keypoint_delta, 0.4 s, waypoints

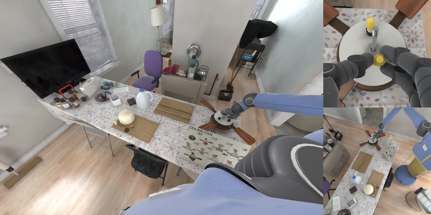R 590 761 638, 27 84 47, 88 -3 -47, 8, tips 0 -16 176, 15 13 178, -15 16 178. Base. Head -23 46. Camera 1700, 0 72 70, 100 1 0

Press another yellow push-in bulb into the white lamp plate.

R543524500510499496496500503t500507497i500496499m500492497 E501500
